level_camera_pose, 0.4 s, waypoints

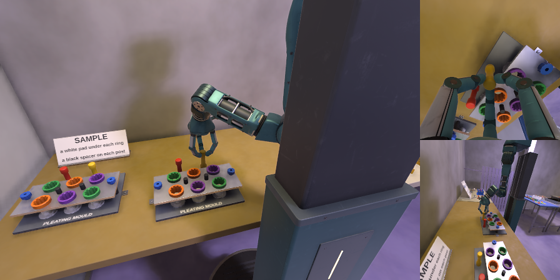R -41 407 632, 0 100 0, 28 0 -96, 18, tips 0 -18 151, 15 8 152, -15 9 151. Base. Camera 511, -2 49 87, 100 3 0
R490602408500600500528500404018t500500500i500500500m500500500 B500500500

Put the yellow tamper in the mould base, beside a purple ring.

R490604408500600500528500404003t500517491i478487486m522487486
